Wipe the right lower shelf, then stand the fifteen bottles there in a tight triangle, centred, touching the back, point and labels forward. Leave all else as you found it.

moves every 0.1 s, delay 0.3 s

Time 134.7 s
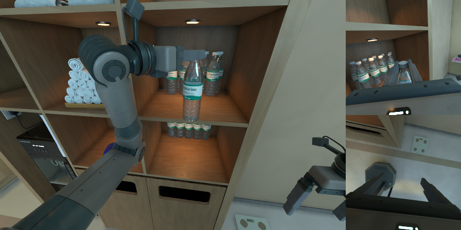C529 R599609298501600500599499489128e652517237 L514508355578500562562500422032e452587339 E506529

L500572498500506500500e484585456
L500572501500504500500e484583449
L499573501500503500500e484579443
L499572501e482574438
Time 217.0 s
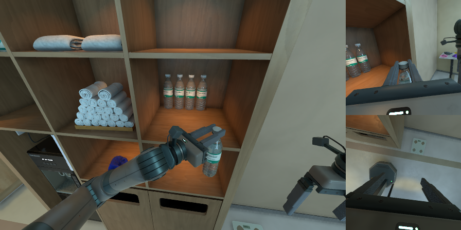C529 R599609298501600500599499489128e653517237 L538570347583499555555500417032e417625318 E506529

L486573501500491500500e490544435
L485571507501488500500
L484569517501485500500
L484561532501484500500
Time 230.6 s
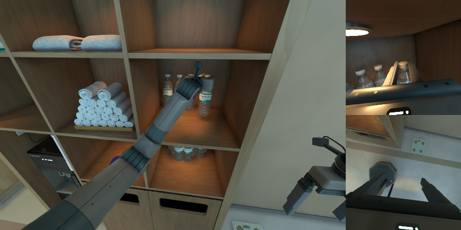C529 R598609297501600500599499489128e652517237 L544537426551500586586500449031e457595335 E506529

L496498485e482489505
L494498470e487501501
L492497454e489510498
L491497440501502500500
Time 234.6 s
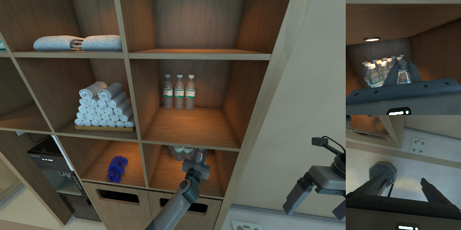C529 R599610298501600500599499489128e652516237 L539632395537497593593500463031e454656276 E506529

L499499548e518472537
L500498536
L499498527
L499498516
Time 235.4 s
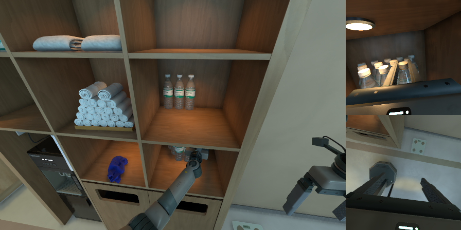C529 R598609298501600500599499489128e652516237 L541636426527497596596499473031e467640296 E506529

hold
hold
hold
hold
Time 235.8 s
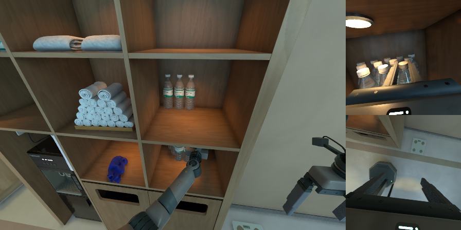C529 R598609298501600500599499489128e652516237 L541637427527497596596499473031e467640297 E506529

hold
hold
L498497499500500500515
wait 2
L498500499
L498500497
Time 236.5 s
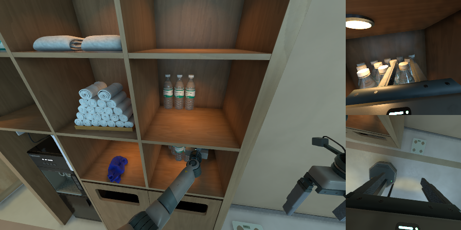C529 R599609298501600500599499489128e652516237 L541636427527497596596500473046e467640297 E506529

L496499490
L494498479499500500507
L491497462498500500500
L490495446498502500500e476528467
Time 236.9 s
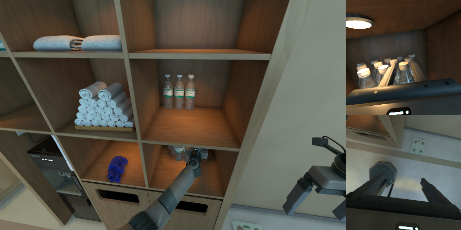C529 R599610298501600500599499489128e652516237 L540637427527497596596500473046e467640297 E506529

L492493433498504500500e469530463
L494492427499506500500e465529462
L498491424500508500500e465526462
L500491423501509500500e466522462
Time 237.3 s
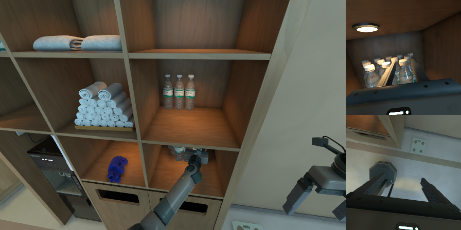C529 R598609298501600500599499489128e652516237 L538636412528500596596499472053e460649287 E506529

L501490422501509500500e467519463
L501489422501509500500e468517464
L501486422501510500500e470514467
L502481424501510500500e471511472
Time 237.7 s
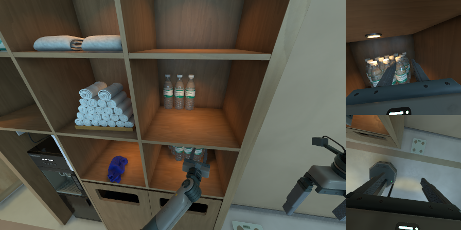C529 R599609298501600500599499489128e652517238 L537634392535500594594499465053e451655278 E506529

L503471429500511500500e475506483
L505460436500511499500e480501497
L506447450500511499500e488495516
L508436463501511499500e497489534
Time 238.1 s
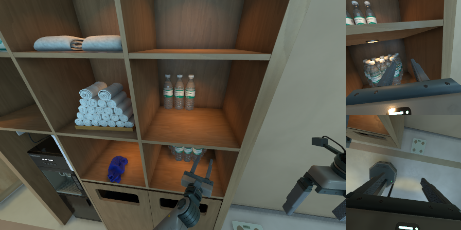C529 R599610298501600500599499489128e652516238 L538628365546500589589500454053e439661266 E506529

L509428478501510500500
L508425488501509500500
L504423495501507500500e522472561
L500423499e526468560
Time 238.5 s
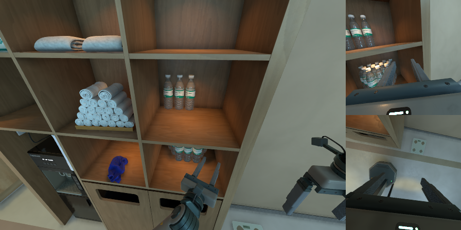C529 R599610298501600500599499489128e652516238 L541610351556500583583499444053e437659273 E506529

L493422501500501500500
L487424505500498500500
L480426511500495500500
L476430519500492500500e532456549
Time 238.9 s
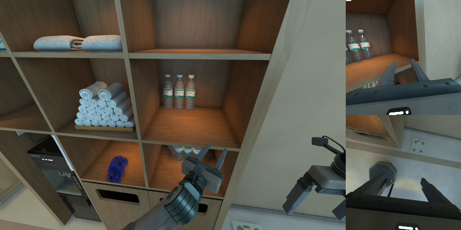C529 R599609298501600500599499489128e652516238 L541586351561500579579500439053e444649291 E506529

L474437532500491500500
L475445544500490500500
L477456555500490500500
L479464563500490500500
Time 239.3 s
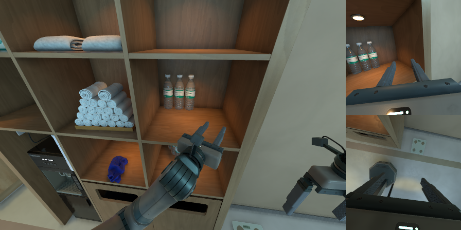C529 R599610298501600500599499489128e652517238 L536566355556500583583500444053e453640303 E506529

L482473568500491499500
L484479572501492499500e490473524
L487485573501492499500
L487488575501492500500
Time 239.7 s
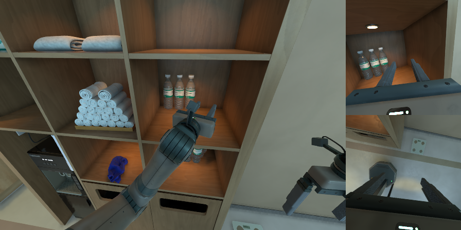C529 R599610298501600500599499489128e652516238 L529551376546500589589500454053e456625318 E506529

L488490575500493500500
L488491575500493500500
L489491575500494500500
L489492573501493500500e500471517
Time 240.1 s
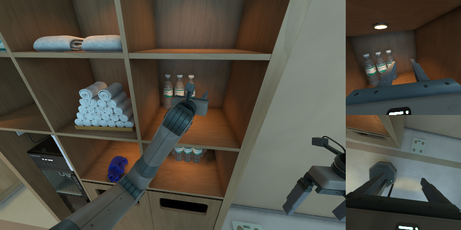C529 R599610298501600500599499489128e652516237 L526547397540500592592500460053e454619323 E506529

L490493569501494500500
L490494563501494500500
L491495550
L494496536500497500500
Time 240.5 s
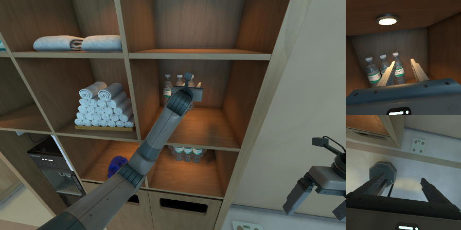C529 R599610298501600500599499489128e652517237 L524545421533500594594500467053e454610328 E506529

L495497522500498500500
L497497513
hold
L498499502
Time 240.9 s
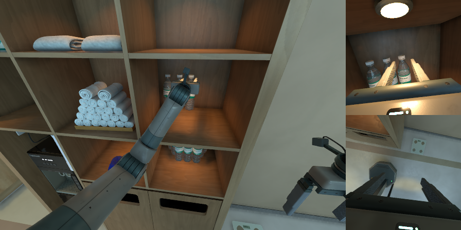C529 R599610298501600500599499489128e652517237 L522543437528500596596500472053e455602332 E506529

hold
hold
hold
hold
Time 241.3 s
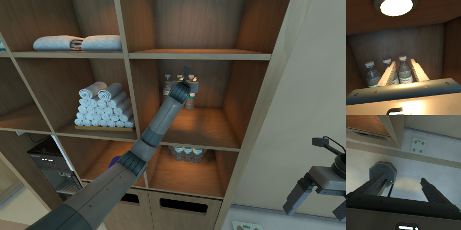C529 R599610298501600500599499489128e652517237 L521543439528500596596500472053e455600333 E506529

hold
L499500499
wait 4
L500498504
L501497511
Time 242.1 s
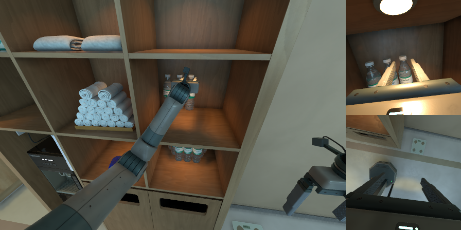C529 R599610298501600500599499489128e652517237 L521543440528500596596500472053e455600333 E506529

L504496522
L507496531
L509497534
L508497532
L506498526
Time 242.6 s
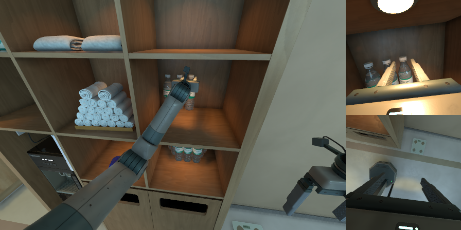C529 R599610298501600500599499489128e652517237 L522543443528500596596500472053e456598334 E506529

L504498519
L501498512
L500498507
L499499504
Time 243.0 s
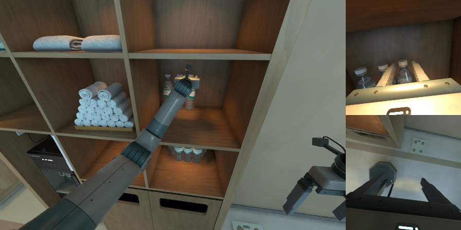C529 R599610298501600500599499489128e652517237 L525542454528500596596500472053e460590335 E506529

hold
hold
L498498498500499500472
hold
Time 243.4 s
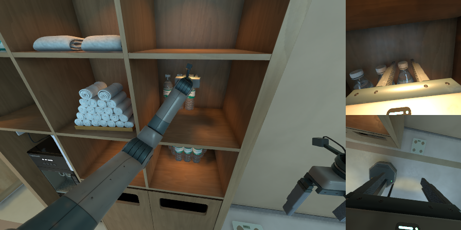C529 R599610298501600500599499489128e652517237 L526542457528500596596500472053e462587336 E506529

hold
L499499498
L499498498
L499493497500501500491
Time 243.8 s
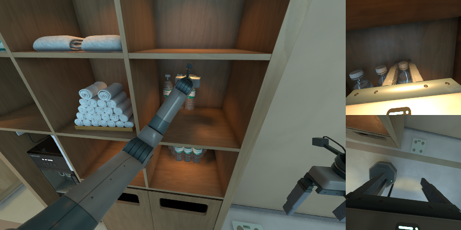C529 R599610298501600500599499489128e652517237 L526542458527500596596500473032e462587336 E506529

L498487494
L498484484
L499482471501502499500e493507500
L500486457501502499500e490517497
L500489446501503499500e489525494
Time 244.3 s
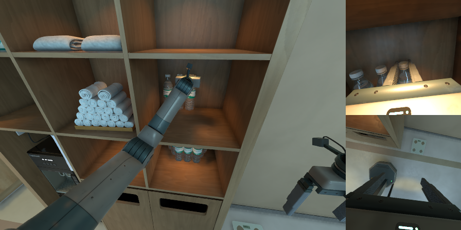C529 R599610297501600500599499489128e652517237 L526542457527501596596500473032e462587336 E506529

L501493443501504500500
L501495445501504500500
L500496456
L500497468501502500500
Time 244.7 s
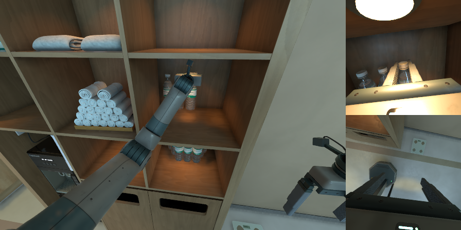C529 R599609297501600500599499489128e652517236 L527538446529501596596499471032e459591335 E506529

L499497481
hold
L498498495
hold
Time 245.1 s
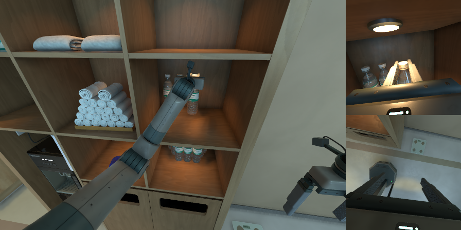C529 R599610297501600500599499489128e652517237 L527537431533500594594500467032e457599333 E506529

hold
L499497498501500499500
hold
hold
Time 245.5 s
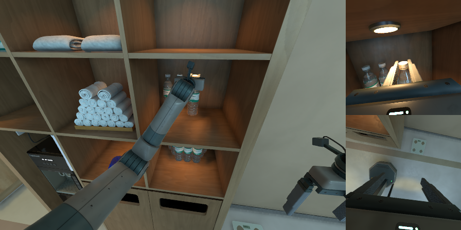C529 R599610297501600500599499489128e652517237 L527537430533500594594500467032e457599333 E506529

L498497498
hold
hold
L497496498
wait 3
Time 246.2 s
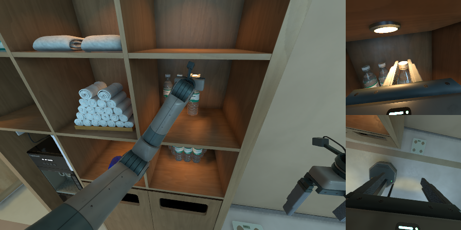C529 R599610297501600500599499489128e652517237 L527537430533500594594500467032e457599333 E506529

hold
L499497489501501500500
L500497479
L501497461500503500500
L502495447500504500500
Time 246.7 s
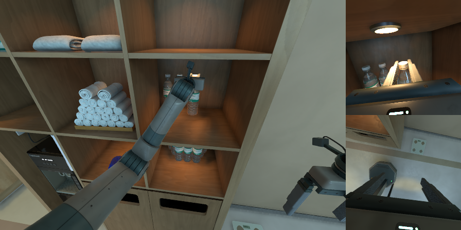C529 R599610297501600500599499489128e652517237 L527537430533500594594500467032e457599333 E506529

L503495434500505500500e499517492
L503495428501505500500e500517491
L503495424501505499500e503516491
L503495424501506499500
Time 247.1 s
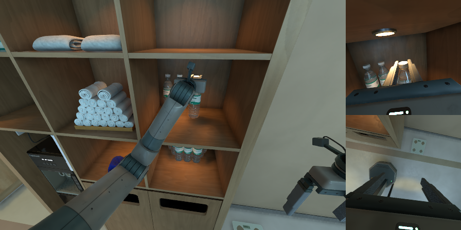C529 R599610297501600500599499489128e652517236 L528536418536500593593500464032e457602331 E506529

L504495423500506499500
L503495423500506500500
L504495423500506500500
L504495422501506500500
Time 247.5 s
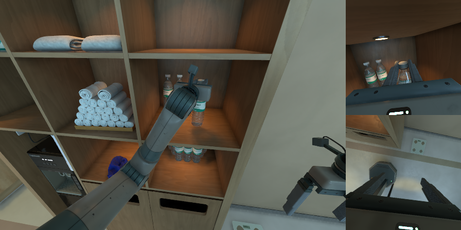C529 R599610298501600500599499489128e652517237 L529535395542499591591500458032e457608329 E506529

L504499423501506500500e522502491
L506505425500506500500e522506490
L508520434500507500500e514518484
L511535445500507499500e504533476
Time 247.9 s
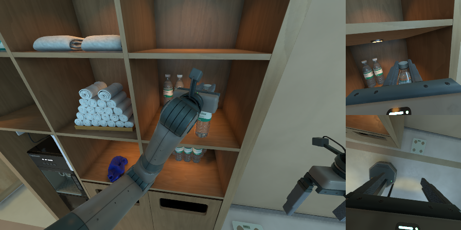C529 R599609298501600500599499489128e652517237 L531535371548500588588500452032e463610326 E506529

L513552463500507499500e486549469
L515562478500507499500e470558464
L515569491500507500500
L514571497500506500500
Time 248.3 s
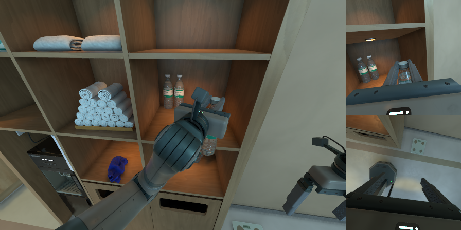C529 R599609298501600500599499489128e652516237 L533542351554500584584500446032e468614322 E506529

L512573500
L509573500e454547455
L504573500501500500500e457542453
L498573500501497500500e461538450
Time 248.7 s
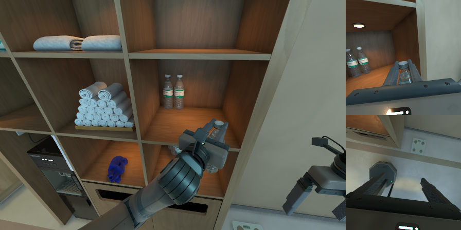C529 R599610298501600500599499489128e652516237 L539567348559500580580500441032e454637306 E506529

L491573500500493500500e469537444
L485572501500489500500e476534439
L478571503500485500500e484530435
L473569507500481500500e492526435
